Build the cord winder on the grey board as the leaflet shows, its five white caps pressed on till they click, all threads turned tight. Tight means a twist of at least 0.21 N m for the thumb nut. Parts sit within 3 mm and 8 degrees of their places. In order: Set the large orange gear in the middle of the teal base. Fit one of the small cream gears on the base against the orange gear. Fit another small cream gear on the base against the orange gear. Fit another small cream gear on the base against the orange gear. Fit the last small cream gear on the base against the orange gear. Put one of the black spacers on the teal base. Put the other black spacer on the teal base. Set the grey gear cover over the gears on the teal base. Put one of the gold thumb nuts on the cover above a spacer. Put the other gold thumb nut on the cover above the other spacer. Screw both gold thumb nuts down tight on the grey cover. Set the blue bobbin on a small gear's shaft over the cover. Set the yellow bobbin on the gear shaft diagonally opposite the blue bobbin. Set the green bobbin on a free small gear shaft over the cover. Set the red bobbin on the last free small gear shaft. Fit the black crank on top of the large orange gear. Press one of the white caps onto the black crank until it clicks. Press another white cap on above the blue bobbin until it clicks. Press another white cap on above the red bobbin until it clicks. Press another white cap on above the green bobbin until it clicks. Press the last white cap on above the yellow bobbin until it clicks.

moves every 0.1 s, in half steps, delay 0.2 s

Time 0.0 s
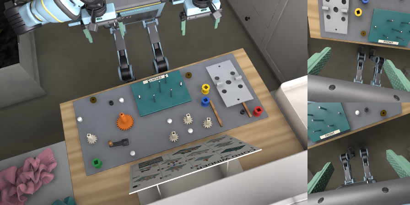C562 R445683424500600500402501480110e375660429 L531683427500600500402500482110e577665476

hold
B505500504
B518501513
B534502523
B544502530
B545502530
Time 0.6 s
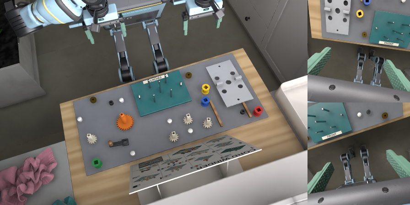C562 R451682418501600500403501477110e380660420 L536683424501600499402500478110e581665474

B536502525
B520501514
hold
hold
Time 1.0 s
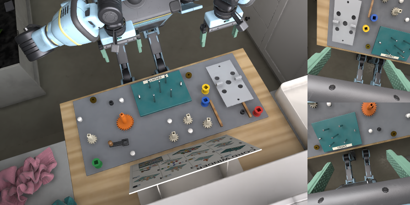C562 R464683401500600501405500470110e393660400 L548684413500600500404500471110e588665468

hold
hold
hold
hold
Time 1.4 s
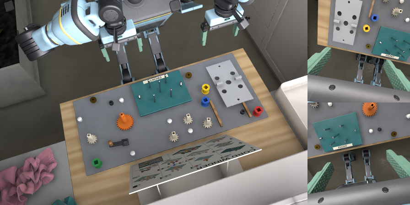C562 R463683403500600500405500470110e392660400 L547683415500600500404500471110e588665469

hold
hold
R502500501
R505502504502502497500
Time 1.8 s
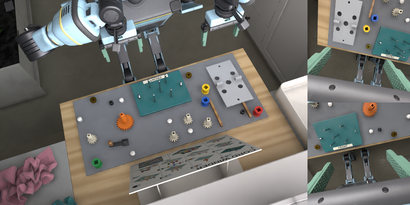C562 R463683403500600500405500470110e392660400 L548683415500600500404500471110e588665469

R508504509504504495500
R511504511508508493500
R516504515512510491500
R519506520513512490500e494502501
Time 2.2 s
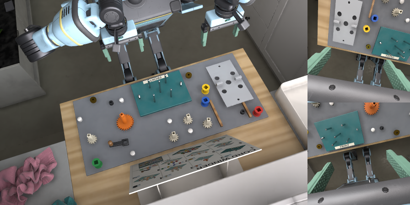C562 R465683404504600503404504473110e392661400 L548683415500600500404500471110e588665469

R523506523516514487500e493498502
R526504528518518486500e493502499
R528502532524520486500e494506498
R533500536528524484500e492508497
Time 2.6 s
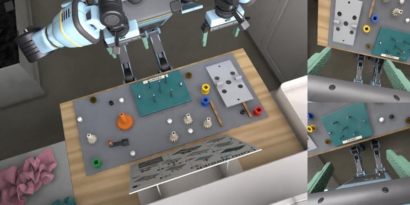C562 R470685409513598514402515485110e391661400 L548683415500600500404500471110e588665469

R536496539532528485500e492508497
R536490541535528484500e492508497
R539486544540532485500e491510495
R539480544546536488500e490508497
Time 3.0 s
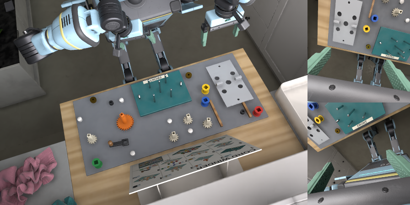C562 R478683419531589535405528514110e390663399 L548683415500600500404500471110e588665469

R541474542551538490500e488512496
R541466538556540491500e488514496
R542458533561542494500e488512496
R542452528567544496500e488512496
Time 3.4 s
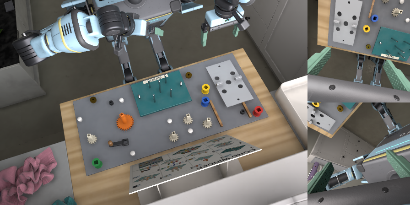C562 R486678427547571552414523546110e387665398 L548683415500600500404500471110e588665469

R544448519571544500500e485514496
R541444507577546502500e488516496
R541440494580544505500e485516496
R538440481585544509500
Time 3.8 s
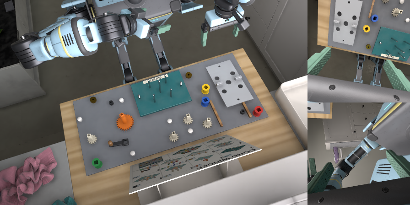C562 R495667431567540562436489576110e385668398 L548683415500600500404500471110e588665469

R534444466591544511500
R531450451595544512500
R529460434597542513500
R525470423601540514500
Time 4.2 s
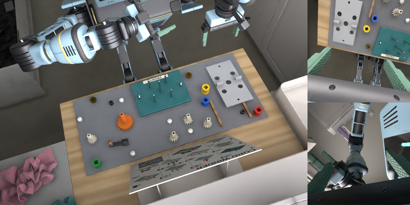C562 R504653422587503549468427561110e382671397 L548683415500600500404500471110e588665469

R521484409604540513500
R513502400606542515500
R505518394605542512500
R497534394607542510500
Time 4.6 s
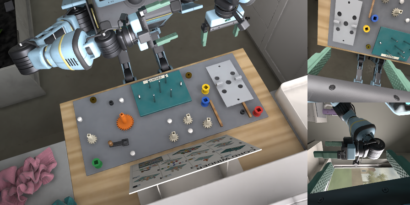C562 R508651404597487520486401505110e378674397 L548683414500600500404500471110e588665469

R489550392602542509500
R479566391599546507500e486510502
R471576395593548508500e490512500
R462582403589550507500e491514498
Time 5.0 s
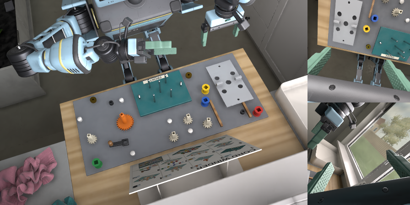C562 R505662381598495479482424438110e375677397 L548683415500600500404500471110e588665469

R453588412581550508500e493510499
R445590421575552508500e493508499
R438586433568552511500e493508499
R432584444561550513500e496508499
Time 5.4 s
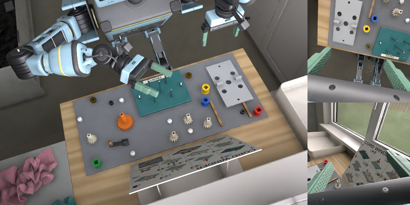C562 R495681361583523449455471415110e373680396 L548683415500600500404500471110e588665469

R429580454556548516500e500508497
R428574466552544518500e502506497
R429566480548540520500e502506497
R429560493545536520500e501504498
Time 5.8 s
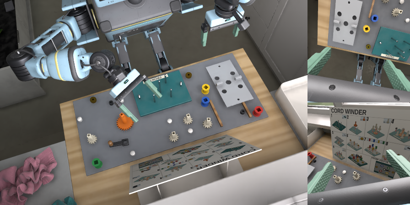C562 R480698352558555440429499430110e373682396 L548683415500600500404500471110e588665469

R435552502542530521500e505504497
R439544510541526522500e505504497
R444536517539522521500e505504497
R447528522535520520500e505504497
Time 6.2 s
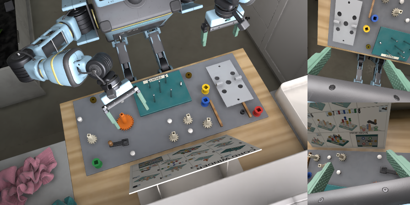C562 R465710352534581452413507450110e373683395 L548683415500600500404500471110e588665469

R449522526534516519500e505504497
R455518528532512518500e505504497
R459514526530510516500e505504497
R463508527526508515500e505504497
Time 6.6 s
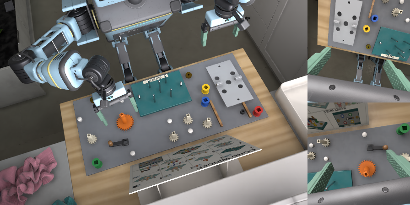C562 R454715357517594472407505463110e373684395 L548683415500600500404500471110e588665469

R467506525524506514500
R471502523521506512500
R477500520518504509500
R481500518517502508500
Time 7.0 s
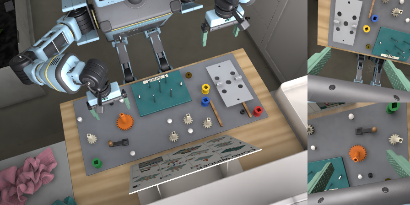C562 R447716363506599489405502469110e374685394 L548683415500600500404500471110e588665469

R484500513512502507500
R489500511509502505500
R492498507506500502500
R495498503503500502500
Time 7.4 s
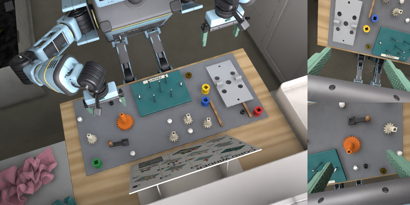C562 R443716366501600499404500470110e374685394 L548683415500600500404500471110e588665469

hold
hold
R513524503500484500460 L502528484500500500460
R525550507500466500460 L503556467500500500460
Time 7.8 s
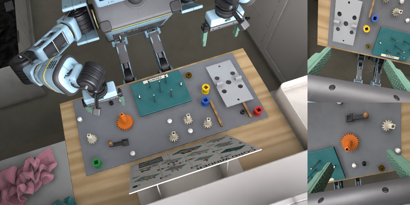C562 R442716367500600500404500470110e374685394 L548683415500600500404500471110e588665469

R534568509500456500460 L506576451500500500460
R537568511498454499460 L505582448500500500460
R533558510498460499462 L505586448500500500463e501534476
R522542507500472500500 L505586448e499530476
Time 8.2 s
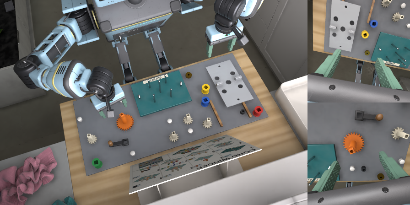C562 R449728368500600500417500444068e377691392 L548698405500600500404500471057e589672464

R510522503500486500500 L505586448
L505588448
R500500500 L505586448
R500498500500500500500 L505584448
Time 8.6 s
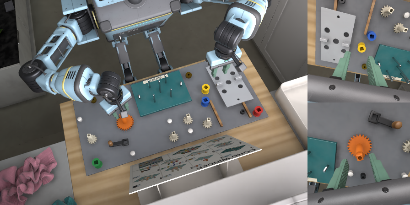C562 R452734369500600500426500433043e379694391 L550717394500600500404500471035e588680458

L507584447
R500500500 L505580448e484532472
L504568460
L502548471498500499500
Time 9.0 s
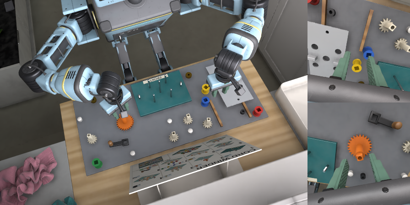C562 R452734369500600500426500433043e379694391 L551735382500600501404500471035e585688450

L502524484
hold
L500500500
hold
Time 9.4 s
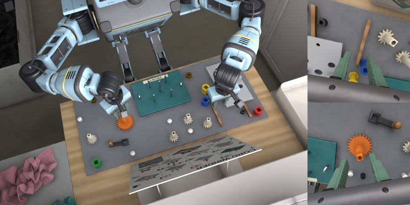C562 R452734369500600500426500433043e379694391 L551742378500600500404500471035e583691448

R500504500 L500500500
R497524500
R496546499
R496564499
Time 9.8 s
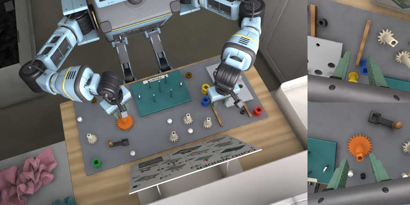C562 R452736369500600500426500433043e378695391 L551742378500600500404500471035e583691448

R498566499
R499550502
R499528502
R500512500
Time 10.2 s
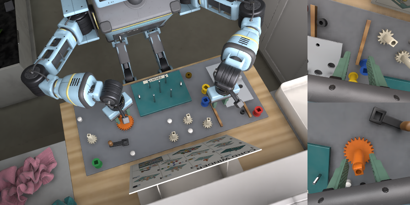C562 R451749369500600500426500433043e377701390 L551742378500600500404500471035e583691448

hold
hold
R500498500500500500460
R500498500500500500460
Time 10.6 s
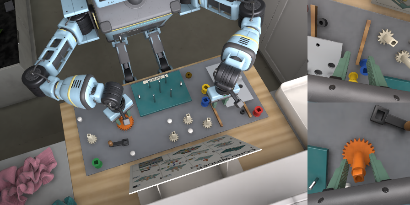C562 R451750369500600500426500433043e377702390 L551742378500600500404500471035e583691448

R500500500500500500465
hold
R500496500
R503470502e502478501
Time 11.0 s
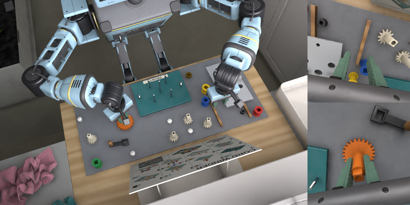C562 R451750369500600500426500433021e377702390 L551742378500600500404500471035e583691448

R509438507
R528424522500510500500
R546426539501518498500
R560434550501520498500
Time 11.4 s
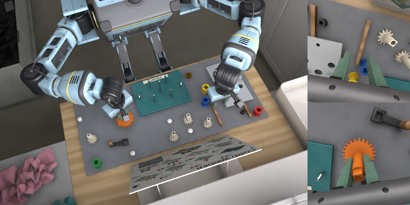C562 R454740372500600500424500435021e379696390 L551742378500600500404500471035e583691448

R566442555502518501500
R569448557502518501500e565458495
R568452559501520498500e564456500
R568454559501520498500
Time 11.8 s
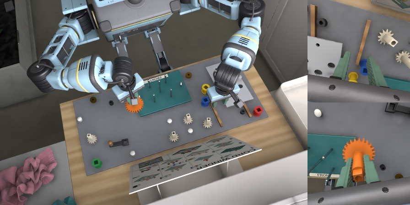C562 R468727383500600500415500447021e392688388 L551742378500600500404500471035e583691448

R570454560500518500500
R573462563500520500500
R573472560501522498500
R557502547501518498500e555482511
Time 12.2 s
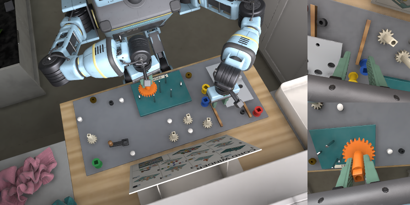C562 R483717396500600500408500460021e408680389 L551742378500600500404500471035e583691448

R536526531501512498500
R518526516
R505514504500502500500
R500504500
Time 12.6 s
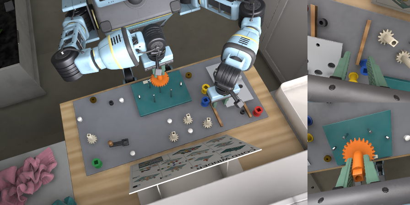C562 R491720404500600500405500470021e416679391 L551742378500600500404500471035e583691448

hold
hold
R497500500
R493502499
R490504500
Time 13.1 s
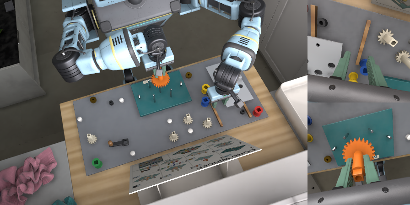C562 R491721404500600500405500470021e416679391 L551742378500600500404500471035e583691448

R493508499
R498510499
R500512500
R500512500
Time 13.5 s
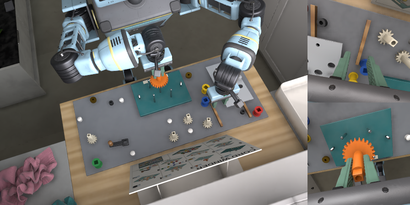C562 R490722404500600500405500470021e415680390 L551742378500600500404500471035e583691448

R500508500
hold
R500500500
hold
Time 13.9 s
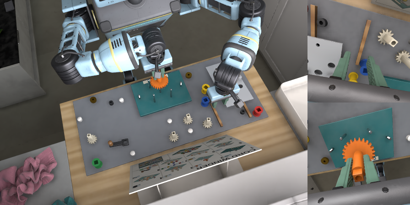C562 R490724404500600500405500470021e415681390 L551742378500600500404500471035e583691448

hold
R500514500
R500536500
R500552500
R500558500
R500558500
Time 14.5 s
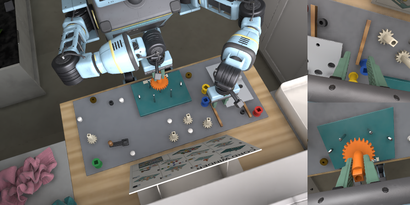C562 R490729404500600500405500470021e415685389 L551742378500600500404500471035e583691448

R500560500e499526494
R499554502e498520496
R499546502
R500530500
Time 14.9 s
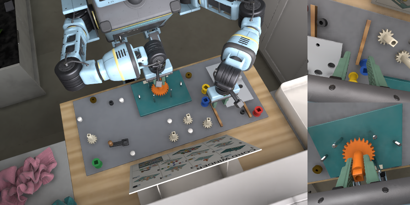C562 R490742404500600500405500470021e414691387 L551742378500600500404500471035e583691448

R500514500
hold
R500506500501500498500
R500500500500500500500
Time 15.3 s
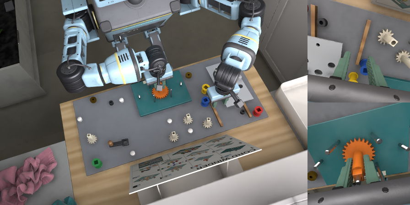C562 R490747404499600499405499470021e415692387 L551742378500600500404500471035e583691448

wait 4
R500500500500500500511
hold
hold
hold
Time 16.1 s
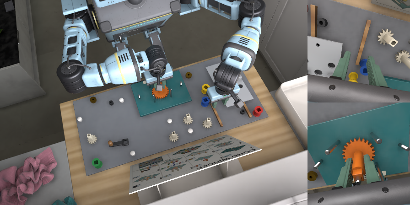C562 R490747404499600499405499470032e415692387 L551742378500600500404500471035e583691448

R500486500501500498500
R500458500
R498430499
R498410496
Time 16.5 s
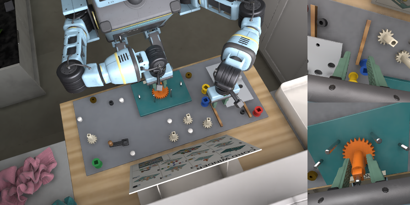C562 R490744404500600500405500470032e414691387 L551742378500600500404500471035e583691448

R491414475500502500503 L488500496
R479442443500504500500e476476504 L462500487
R469474414500506500500e467492500 L436502480
R464496403500506500500e467504497 L419500477
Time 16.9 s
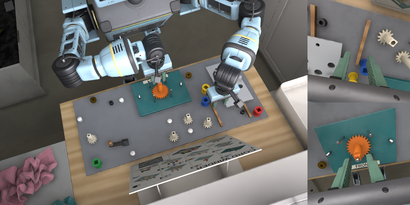C562 R489727400500600500404500471035e412683389 L549742378500600500404500471035e581691446

R464510403499504502500 L413500475
R464516403499504502500 L411500473
R464518403500506500500 L420500475
R464518403500506500500 L438500482
